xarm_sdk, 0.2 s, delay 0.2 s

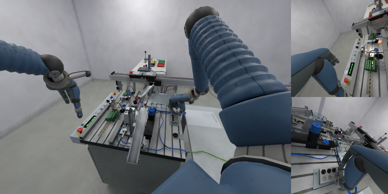R 553 -672 34, 0 0 -100, 99 14 0, 0, tips 29 61 176, 34 86 179, 11 71 107, -18 67 95. L 771 -16 244, 0 0 -100, -100 0 0, 154, tips 26 17 196, 37 -167 198, 7 -168 200, -22 -169 194. Camera 96 -55 632, 71 -48 -52, -56 -83 0
right.set_servo_cartesian([553.0, -671.7, 33.7, 179.8, 0.0, 98.2])
right.set_gripper_position(0)
right.move_thumb(29.3, 61.1, 175.7)
right.move_index(33.6, 85.9, 178.5)
right.move_middle(11.2, 70.8, 107.0)
right.move_ring(-18.3, 67.0, 94.9)
left.set_servo_cartesian([771.5, -16.0, 243.6, 179.9, 0.1, -90.0])
left.set_gripper_position(850)
left.move_thumb(26.4, 17.3, 196.4)
left.move_index(37.1, -167.1, 198.5)
left.move_middle(7.1, -167.7, 199.6)
left.move_ring(-22.1, -168.6, 193.7)

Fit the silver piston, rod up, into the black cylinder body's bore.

right.set_servo_cartesian([553.5, -672.2, 49.3, 179.9, -0.1, 98.2])
right.set_gripper_position(2)
right.move_thumb(29.4, 62.7, 175.3)
right.move_index(33.7, 84.8, 178.1)
right.move_middle(11.2, 70.5, 108.4)
right.move_ring(-18.4, 66.4, 96.4)
left.set_servo_cartesian([771.4, -16.1, 243.7, 179.9, 0.1, -90.0])
